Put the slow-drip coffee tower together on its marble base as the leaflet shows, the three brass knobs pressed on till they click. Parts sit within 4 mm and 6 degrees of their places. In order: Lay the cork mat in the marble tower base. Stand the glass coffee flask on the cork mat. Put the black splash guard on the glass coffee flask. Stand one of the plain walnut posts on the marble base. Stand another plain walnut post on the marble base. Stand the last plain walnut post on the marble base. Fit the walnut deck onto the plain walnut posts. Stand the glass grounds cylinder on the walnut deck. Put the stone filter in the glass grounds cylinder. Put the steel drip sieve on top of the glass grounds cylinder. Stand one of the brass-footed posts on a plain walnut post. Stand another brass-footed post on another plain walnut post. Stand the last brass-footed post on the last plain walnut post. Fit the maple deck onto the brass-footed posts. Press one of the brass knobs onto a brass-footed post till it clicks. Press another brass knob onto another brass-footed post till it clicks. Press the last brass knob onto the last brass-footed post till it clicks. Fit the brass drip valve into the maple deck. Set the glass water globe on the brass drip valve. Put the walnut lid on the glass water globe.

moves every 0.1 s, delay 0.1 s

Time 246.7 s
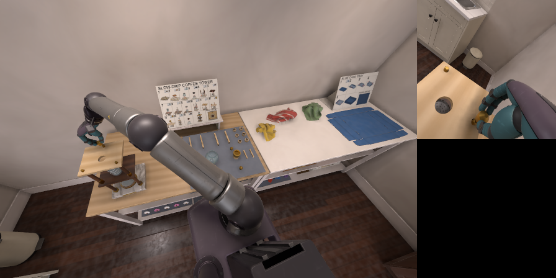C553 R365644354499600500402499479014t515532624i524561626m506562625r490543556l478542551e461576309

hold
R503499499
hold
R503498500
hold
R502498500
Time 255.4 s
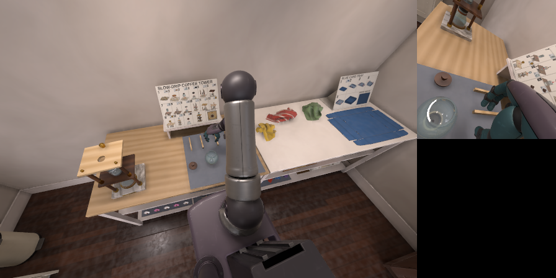C553 R515693386500600500403500525035t515522624i523572626m506572625r490540566l479539560e525567339

R560536514500506500500
R559538513500506500500
R556540513501505500500e535541519
R549541511501504499500e533542517
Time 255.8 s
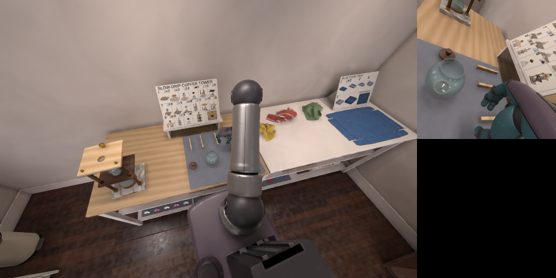C553 R535706390499600500405499531035t515522624i523572626m506572625r490540566l479539560e536580347

R540540509501504499500
R526534505
R514526503
R505515500
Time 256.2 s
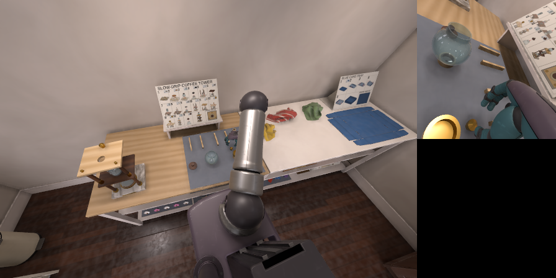C553 R545717392500600500406500534035t515522624i523572626m506572625r490540566l479539560e543592350

hold
R500501499
R500499499500500500500
hold
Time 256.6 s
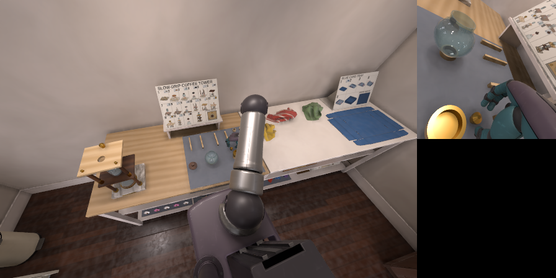C553 R546720392500600500406500534035t515522624i523572626m506572625r490540566l479539560e544594351

hold
R499506499t501504500i500498500m500499500
R499512499t501511498i500495499m500496499r500500498l500500499
R499517499t501504500i500498500m500498500r500500499l500500499
R500516499t501509498i500495499m500495499r500501498l500500498
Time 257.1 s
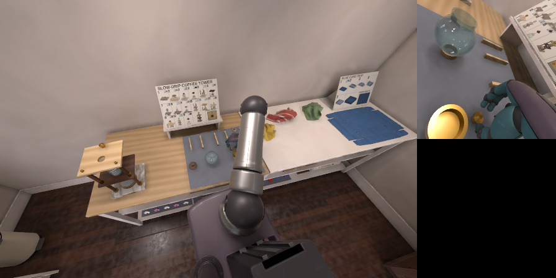C553 R546724392500600500406500534026t516529624i523568625m506570625r490540565l479539559e544596351

R500511499t499495501i500501501m500500501r500500501l500500501
hold
Rt499494501i500502500
Rt500504500i500494500m500495500
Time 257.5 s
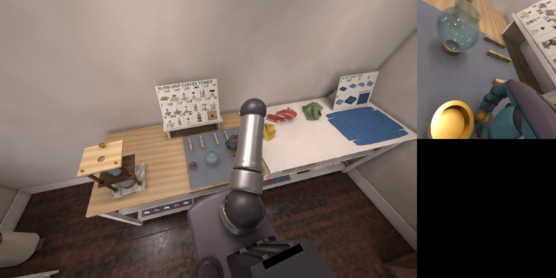C553 R546726392500600500406500534029t515525624i523569626m506569625r490540566l479539560e545599352

hold
Rt500505500i500495500m500495500
Rt500504500i500493499m500495500
Rt500499500i500498500m500495500
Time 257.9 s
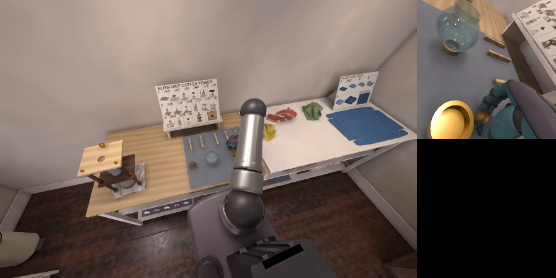C553 R546726392500600500406500534018t515530625i524563626m506563626r490540566l479539560e545599352

Rt500501499i500498499m500499499
R500500499t501510497i499496498m500497498r500500499l500500499
Rt502518495i499493498m500495497r500500497l501500497
Ri499493498
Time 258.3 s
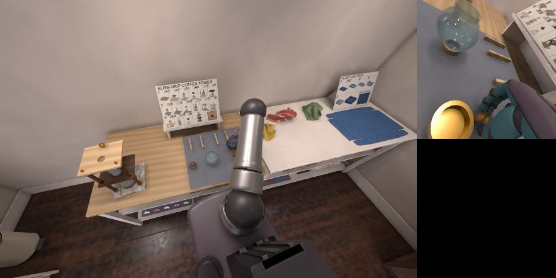C553 R546726392500600500406500534016t515531624i524562625m506562625r490540565l479539558e545599352

Rt501514496m500494498r500500497l501501497
Ri499492497r500500497l501500497
Rr500500497l500500498
Rr500500497l500500498
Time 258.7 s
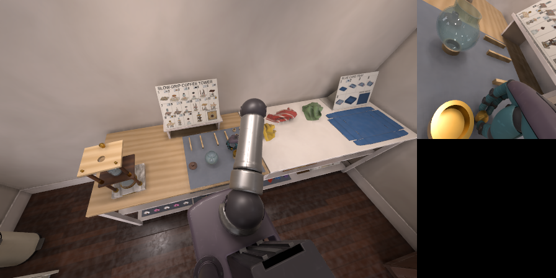C553 R546726392500600500406500534015t515531624i524561625m506562625r490540560l479539554e545599352

hold
Rt502514496m499493497r500501497l500501498
hold
Rt502515495i498492498l500501498
R498499499t502516495m500493497r499501499
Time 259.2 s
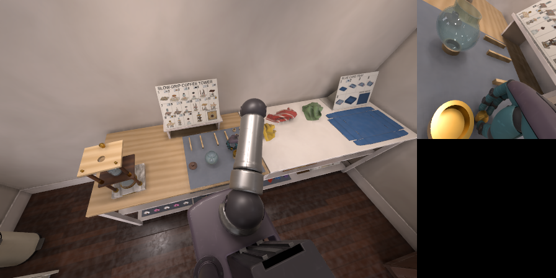C553 R546726392500600500406500534015t515531624i524561625m506562625r490541557l479540552e545599352

Rl500501499
R498500499t502517495i498491497r500501499
Rr500502499
hold
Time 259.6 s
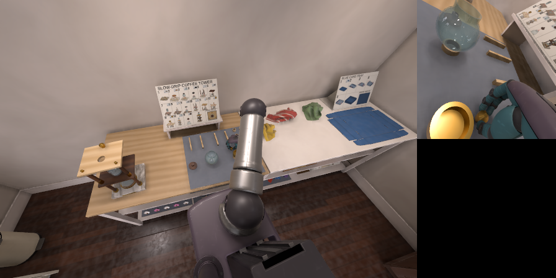C553 R546726392500600500406500534015t515531624i524561625m506562625r490542556l478541551e544599352

Rm500492497
Rt502517494i499490497
R499497499
R499491499t502519494
R497481498
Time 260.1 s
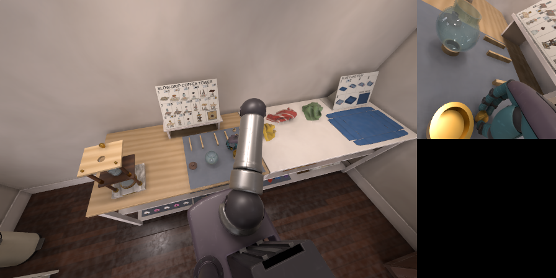C553 R545725392500600500406500534015t515532624i524561626m506562625r490543556l478542551e544598352

R493468496500499500500i498489496m500491496
R484457492500498500500t503519493
R472450487500497500500i497489496e481453484
R462449483500496500500
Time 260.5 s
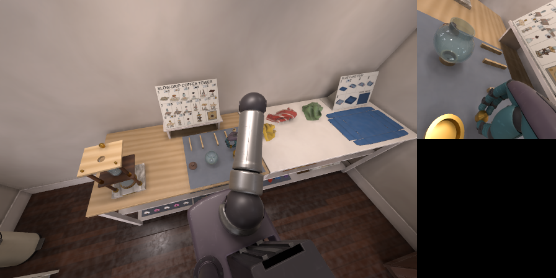C553 R541713390500600501405500533015t515532624i524561625m507562625r490543556l478541551e540587349

R455451480500495500500
R451455478500494500500
R448458477500494501500
R446461476499493501500
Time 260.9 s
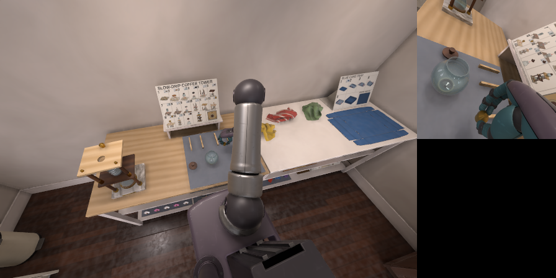C553 R525698385500600501404500527015t515532624i524561625m507562625r490543556l478541551e530570341

R445463476499493501500
R445465476499493500500
R444466475500494500500e476469470
R443467475500494500500e478471469
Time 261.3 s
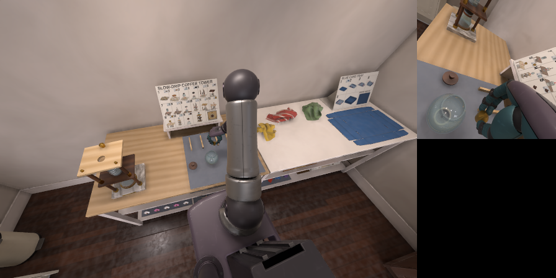C553 R504685376500600501402500519015t515532624i524561625m507562625r490543556l478542551e520559332

R443468475500493500500e479474468
R442470475500493500500
R442471474500493501500
R441471474500493501500
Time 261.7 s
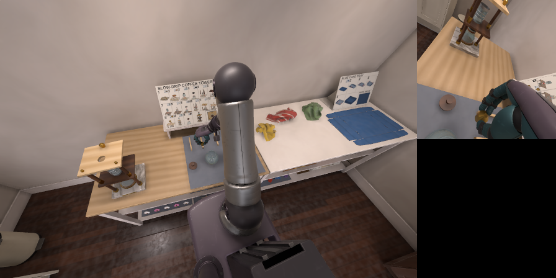C553 R484674369500600501401500511015t515532624i524561625m507562625r490543556l478541551e513551321

R442472474499493501500
R441472474500493501500
R441474474500493500500
R441474474500493500500
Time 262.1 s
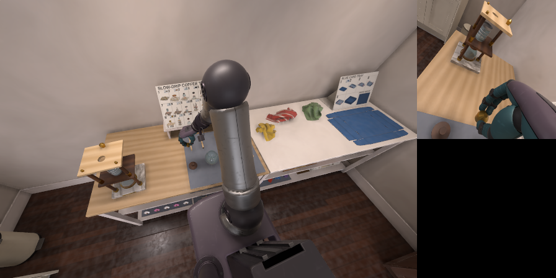C553 R464666361499600500400499502015t515532624i524561625m507562625r490543556l478541551e507546312

R441475474500493500500
R440475474500493501500
R440476473500493501500
R440476474500493501500
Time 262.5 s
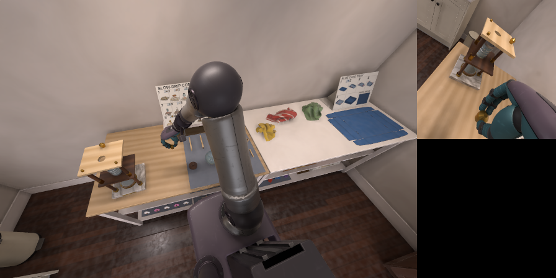C553 R443658354499600500400499494015t515532624i524561625m507562625r490543556l478541551e501544305

R441477474500493501500
R440478474500493501500
R440479473500493501500e482504492
R439479473500493500500e480506493
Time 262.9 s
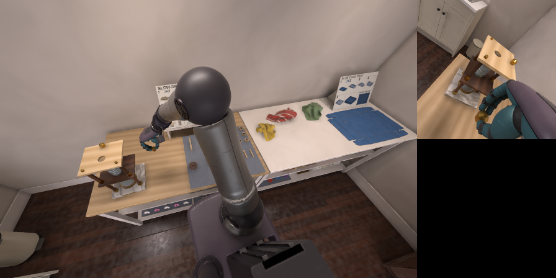C553 R422651346499600500401499486015t515532624i524561625m507562625r490543556l478542551e495544301

R440480473500493500500
R439481473500493500500
R439482473500493501500
R439483473500493501500
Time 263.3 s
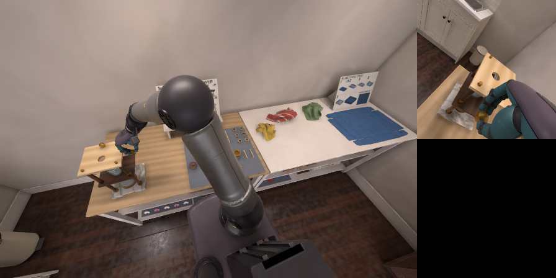C553 R404645339499600500402499479015t515532624i524561625m507562625r490543556l478542551e487547299

R439483473501493501500
R439485472500492501500
R438487472500492501500e464524497
R438490472500492501500e462529499
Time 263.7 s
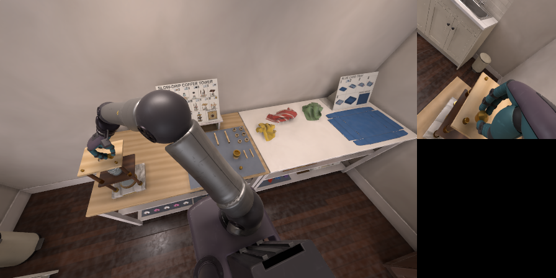C553 R380640330499600500405499469015t515532624i524561625m507562625r490543556l478542551e476554297

R438492473500493501500e460534498
R442497474500493501500e460538498
R449504476500494501500e463540499
R461511482e470536500
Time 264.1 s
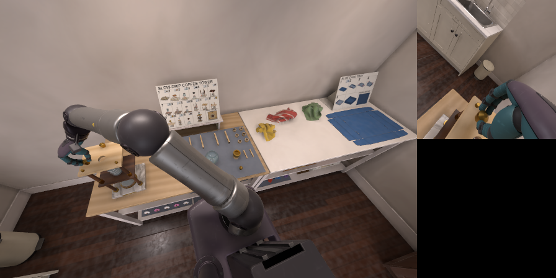C553 R362639323499600500408499462015t515532624i524561625m507562625r490543556l478542551e463565297

R477514489501498501500e480525501
R490513494
R498508498500499501500
hold
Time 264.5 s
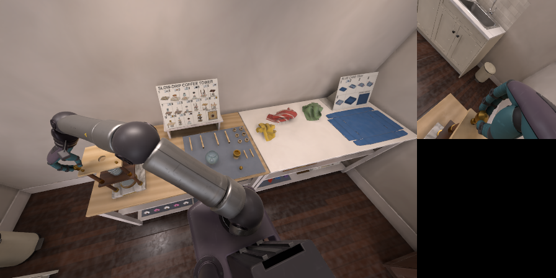C553 R355644320499600500408499460015t515532624i524561625m507562625r490543556l478542551e458571298

hold
R501499499500500500500
hold
hold
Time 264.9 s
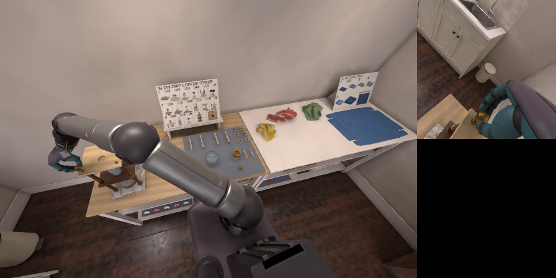C553 R355644320498600500408498460015t515532624i524561625m507562625r490543556l478542551e458572298

R503501500
R504503500499500500500
R504504500
R502505500
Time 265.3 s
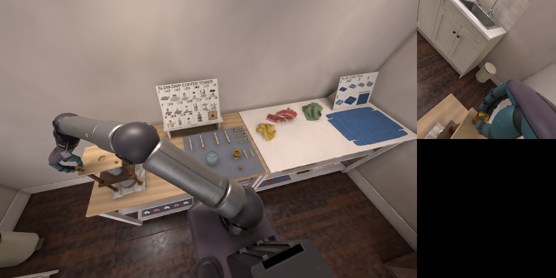C553 R356645320499600499408498460015t515532624i524561625m507562625r490543556l478542551e458572298

R502508499
R501511499
R502509499
hold
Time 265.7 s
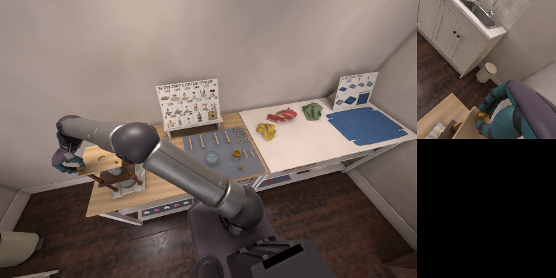C553 R356649320499600499408498460015t515532624i524561625m507562625r490543556l478542551e457573299

hold
hold
R501503499
R501505499
R502507499
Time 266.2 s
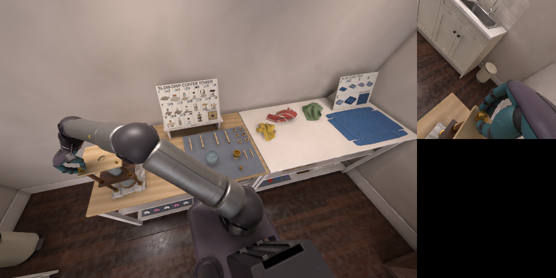C553 R355649320498600499408498460015t515532624i524561625m507562625r490543556l478542551e457573299

R502509499
R502511500
R502513500
R502513500
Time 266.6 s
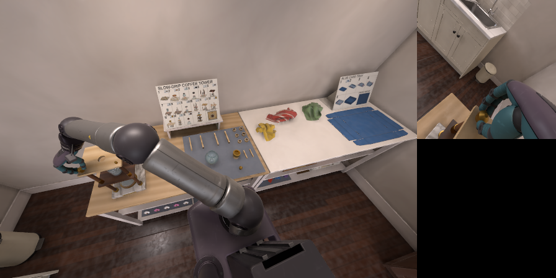C553 R355650321498600499408497460015t515531624i523561625m507561624r490543556l478542551e456574299

R502511500
R502507499
R503502499
R503497499
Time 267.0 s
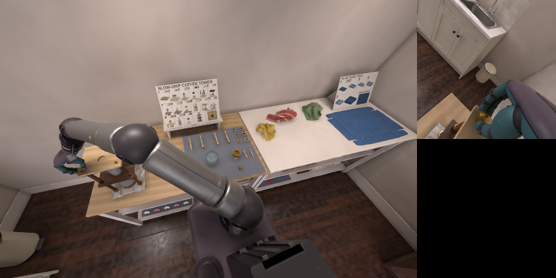C553 R355650321498600499408497460015t516531624i523560625m507561624r490543556l478542551e456574299

R503494500
R502494500
R502494499
hold
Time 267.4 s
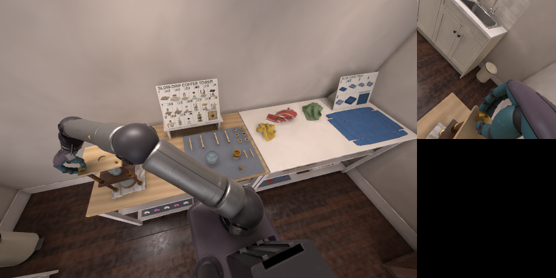C553 R356649321499600499408498460015t516531624i523560625m507561624r490543556l478542551e457573298

hold
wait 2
R502499499
R502501499t501516496i499493498m499493498
Rt500505499i500498499m500498499
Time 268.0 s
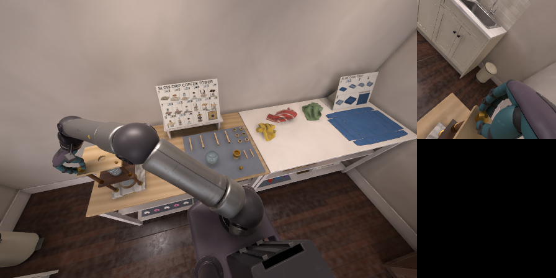C553 R356649320498600499408498460015t516531624i523560625m507561624r490543556l478542551e457573298

Rt500499500i500501500m500501500
Rt500497500i500503500m501503500
Rt500495500i500505500m500505500
Rt500495500i500507500m500506500r500498503l500500503
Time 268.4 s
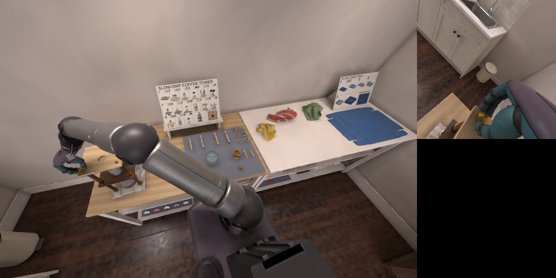C553 R356649320498600499408498460022t516527624i524564625m507565625r490543556l478542551e457573298

Rt500497500i500505500r500498506l500499503
Rr500498506l501498506
Rt499500500r500500502l500499503
Rr500500502l500500503
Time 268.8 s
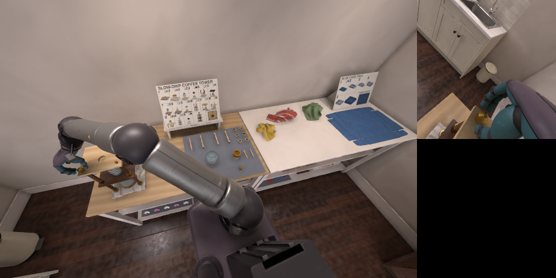C553 R356649320498600499408498460030t516524624i524569625m507569625r490541562l478540556e457573298

Rr500499503l500500502
hold
R501498499r500500502
R501493499l501500501
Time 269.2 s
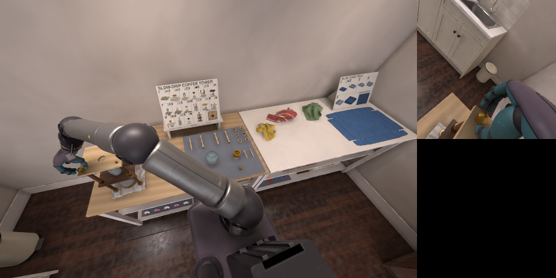C553 R356649320498600499408498460030t515524624i524569625m507569625r490540565l478540558e457573298

R502486500r500500501
R507477500500501500500r500500501l500499501
R514471502t500497500i500503500m500503500
R529474504500504500500e523470497
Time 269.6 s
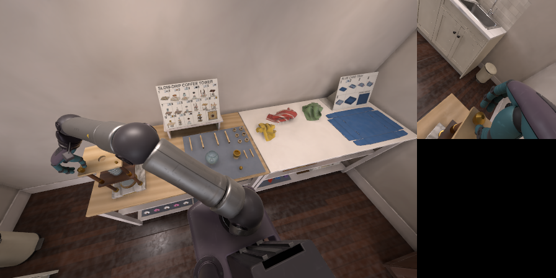C553 R357644320499600499408498460030t515524624i524569625m507569625r490540566l479539559e459570297

R544481508500506500500e533461497
R557492510500508500500e540457497
R565500511500508500500e543459495
R568507511500509499500e543464496
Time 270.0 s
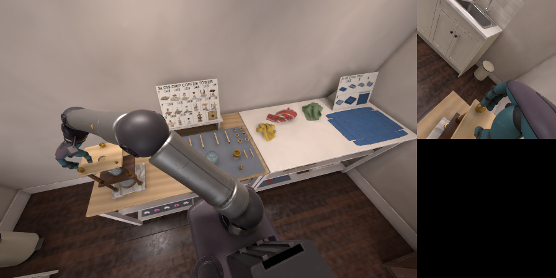C553 R370639323498600499406498467036t515521624i524572625m507572625r490540566l478539560e472556296

R569511511500509499500
R568515512500509499500
R568517512500509499500
R567518512500509500500
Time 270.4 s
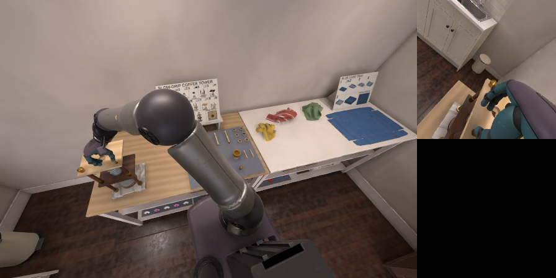C553 R393643326498600499403498477036t515521624i524572625m507572625r490540566l478539560e485546294

R567519511500509500500
R567520511500509499500
R567521511500509499500
R566522512500509499500
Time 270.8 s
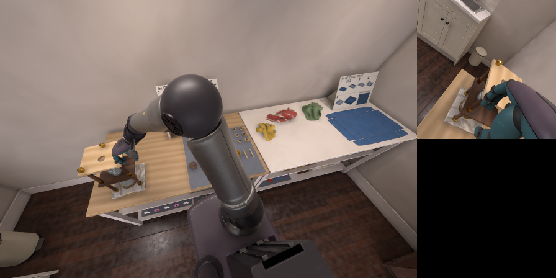C553 R415650330498600499401498487036t515521624i524572625m507572625r490540566l478539560e496541293

R566523512500509499500
R566523512500509499500
R566523511501509500500
R566524511501509500500e520498510
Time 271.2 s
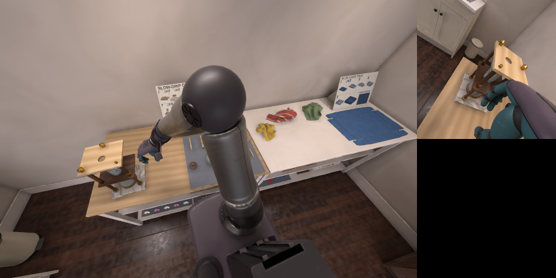C553 R440658334499600499400499499036t515521624i524572625m507572625r490540566l478539560e504539294

R565525511500508500500
R565526512500508499500
R564526511500508499500
R564526511500509499500
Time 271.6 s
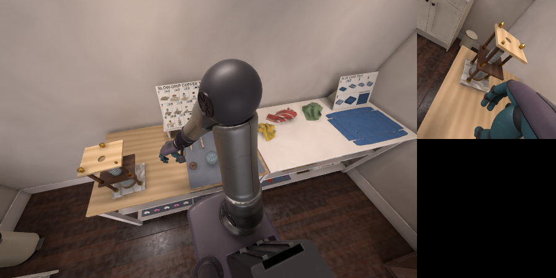C553 R458666337499600500400499508036t515521624i524572625m507572625r490540566l478539560e509539299

R565526511500509500500
R564527511500509500500
R564528512500509500500
R564528511500509499500
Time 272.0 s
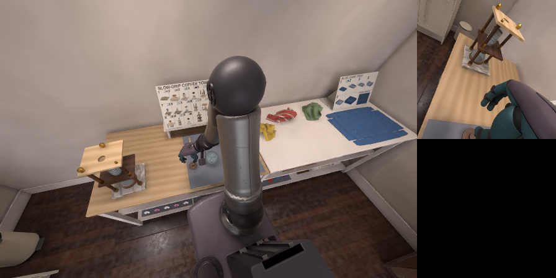C553 R480675340499600500402499518036t515521624i524572625m507572625r490540566l478539560e513543308

R564529511500508499500
R563529511500508499500
R563529511500508500500
R563530511500509500500
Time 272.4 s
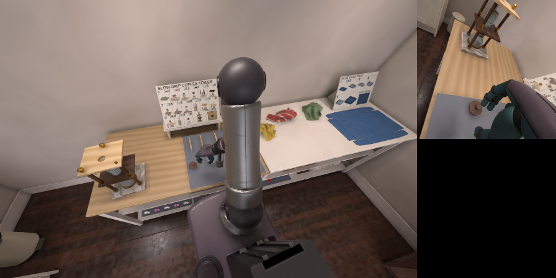C553 R503686344499600500404499529036t515521624i524572625m507572625r490540566l478539560e519550321

R563530511501509499500
R562531510501509499500
R561531510500508499500
R561532510500508500500
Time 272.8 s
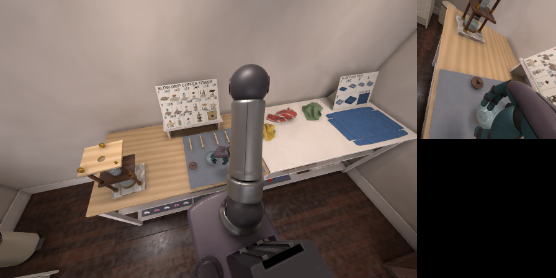C553 R524697347500600500408499539036t515521624i524572625m507572625r490540566l478539560e530560333

R561533510500508500500
R560535510500508500500
R558536510500508499500
R552536509500507499500
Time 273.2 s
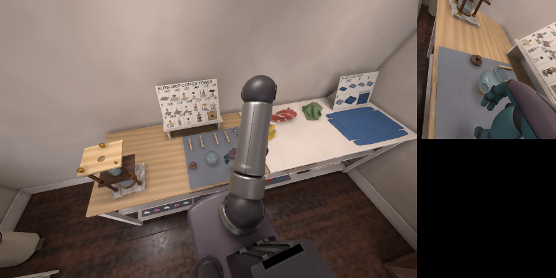C553 R544708350499600500412499547036t515521624i524572625m507572625r490540566l478539560e543574342

R543534507501506499500
R529529504
R517522502501503500500
R507513501
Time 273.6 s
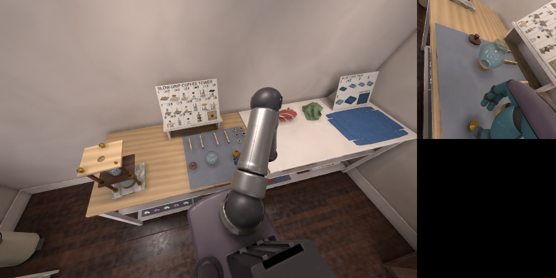C553 R556719352500600500414500552036t515521624i524572625m507572625r490540566l478539560e552585345

hold
hold
hold
R499505498t500501500
